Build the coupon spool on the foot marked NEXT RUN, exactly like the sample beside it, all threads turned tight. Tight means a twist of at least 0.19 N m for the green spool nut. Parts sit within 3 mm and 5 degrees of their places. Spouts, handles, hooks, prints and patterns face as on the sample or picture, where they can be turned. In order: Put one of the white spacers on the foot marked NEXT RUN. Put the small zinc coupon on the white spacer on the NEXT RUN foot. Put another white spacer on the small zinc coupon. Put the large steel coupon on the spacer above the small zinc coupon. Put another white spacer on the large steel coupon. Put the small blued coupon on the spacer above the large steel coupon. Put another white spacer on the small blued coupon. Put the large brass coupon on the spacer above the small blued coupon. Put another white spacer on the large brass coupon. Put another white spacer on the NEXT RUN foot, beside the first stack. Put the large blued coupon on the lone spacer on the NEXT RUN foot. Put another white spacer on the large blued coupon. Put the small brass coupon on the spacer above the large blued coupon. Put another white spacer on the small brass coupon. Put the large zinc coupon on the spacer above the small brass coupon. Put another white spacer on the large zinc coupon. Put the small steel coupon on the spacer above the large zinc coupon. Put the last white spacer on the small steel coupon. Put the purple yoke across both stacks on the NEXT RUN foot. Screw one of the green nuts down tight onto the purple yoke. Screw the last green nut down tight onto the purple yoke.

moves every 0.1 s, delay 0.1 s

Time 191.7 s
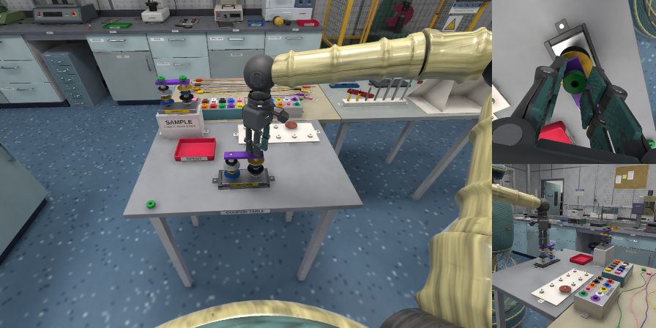C543 R512612389499600500438499421025e623532350

R500499500500504499500
R500499500500522500500
R500499500500542500500e498492498
R500499500500552500500
R500499500500553500500e497489497
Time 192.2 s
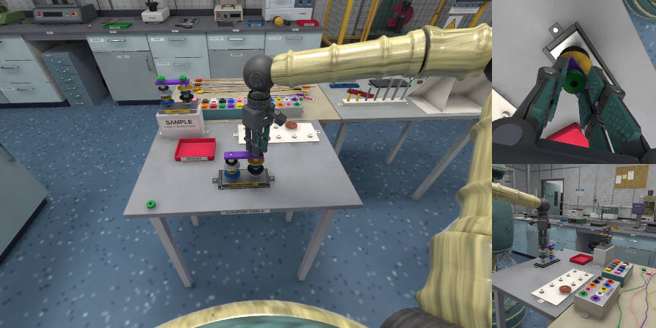C543 R511612389500600500417500445025e622530350

R500499500500553500500
R500499500500554501500e497489496
R500499500500553501500
R500499500500553501500e497488495
R500499500500553501500
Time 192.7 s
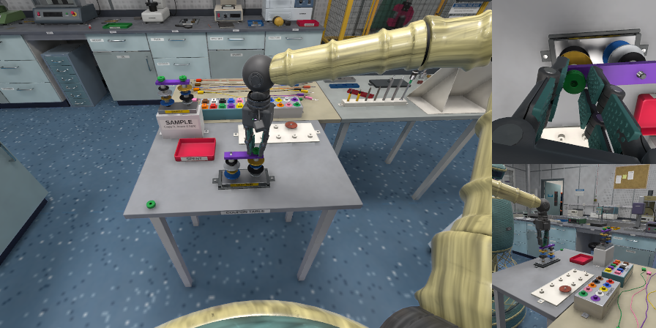C543 R511612389500600500408500539024e620523348

R500499500500554501500e496487495
R500499500500553501500
R500499500501553501500e495485494
R500499500501553501500
R500499500501554501500e493484494
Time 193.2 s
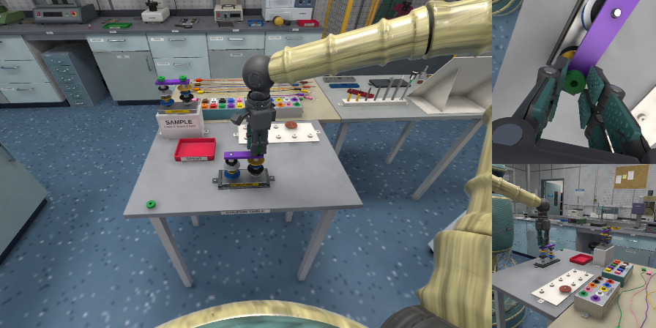C543 R511612389500600500482500598024e616515346

R500499500501553501500
R500499500501553500500e490481493
R500499500500554500500
R500499500500555500500e487478491
R500500500500555500500
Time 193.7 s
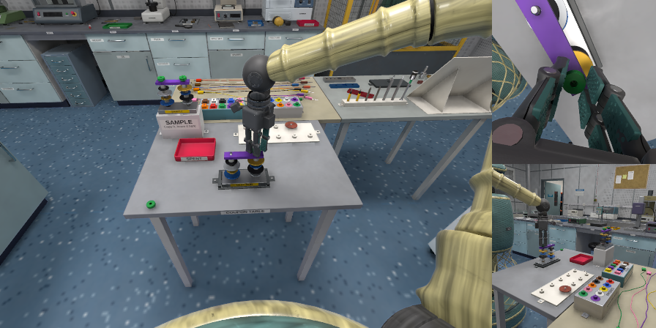C543 R511612389500600500573500568024e611506342

R500500500500555500500e483476490
R500500500500556501500
R500500500500556501500e479475488
R500500500500555501500e478476488
R499500500500555501500e475475487
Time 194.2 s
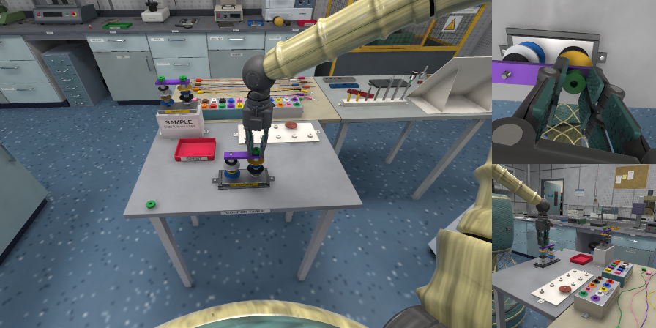C543 R512612389500600500596499472024e600492337

R499500500500556501500e471474486
R499500500501556501500e468474485
R499500500501548500513
R499500500501528500500
hold
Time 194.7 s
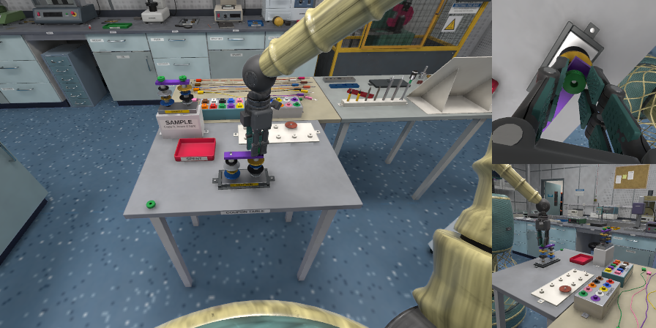C543 R512612389500600499528499404031e584479330

hold
R501500500500493500500e509505503
R500500500500472500500
R500500500500453500500e533523514
R500500500500445500500e536528515
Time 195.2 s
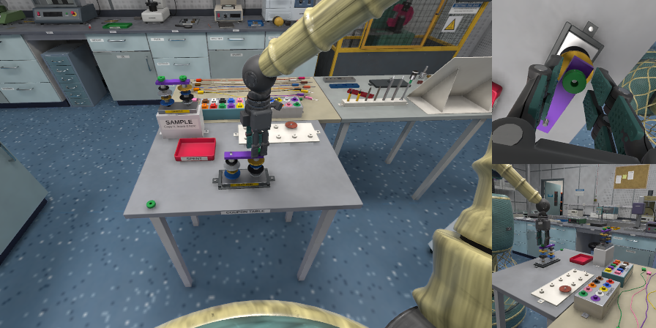C543 R512612389500600500537500407038e586480331

R500500500500444500500
R499499500500444499500e529528514
R499499500500445499500
R500500500500445500500e524526511
R500501500500444500500
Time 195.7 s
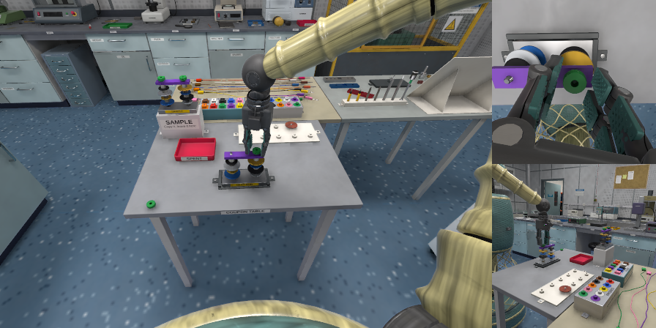C543 R512612389501600500599499484038e602495338

R500500500500445500500e519525510
R499500500500445500500
R500500499500446500500e515522508
R500500499501446500500
R500500500501447500500e512520506
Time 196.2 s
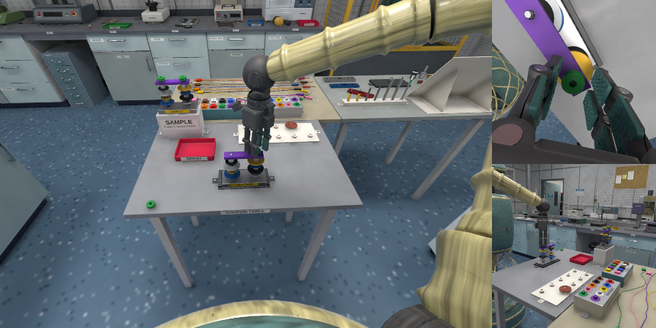C543 R512612389500600500564500577038e612507343

R500500500500447499500
R499500500500447499500e509518506
R499500499500447500500
R500500499500447500500e508517505
R500500500501448500500
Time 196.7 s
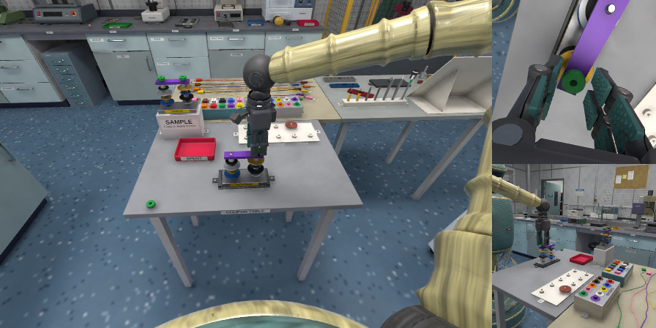C543 R512612389500600500470500596038e618517346

R500500500500448500500e506515505
R499500500500447499500
R499500500501447499500e505514504
R500500499501447500500
R500500499500447500500e506514503
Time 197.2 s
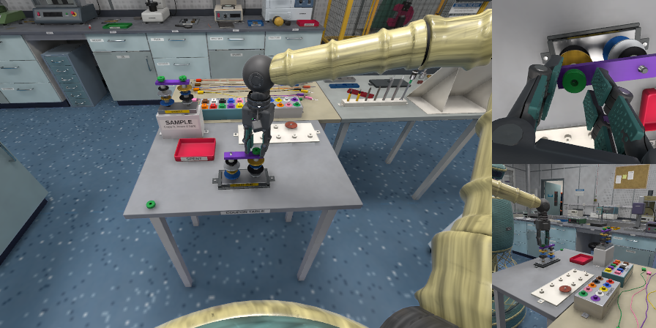C543 R511612389500600500404500528038e621524348

R500499500500446499500
R499500500500447499500e503512504
R499500500500448500500
R500500500500457500500
R500500500500477500500
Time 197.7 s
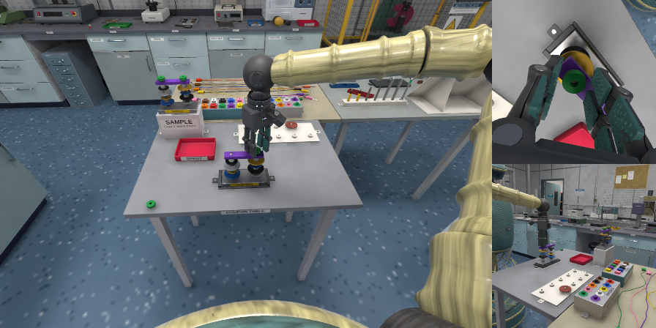C543 R512612389500600500424500435038e623531350

hold
hold
hold
R500500500500500500483
hold
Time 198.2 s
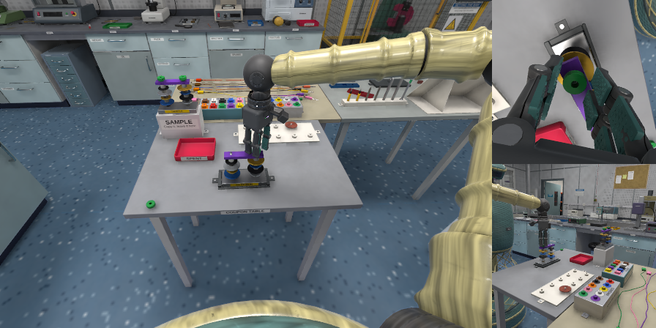C543 R512612389500600500438500421038e623531350

hold
R500499500500501500495
R500499500500510500500e501501500
R500499500500531500500
R500499500500547500500e497491498
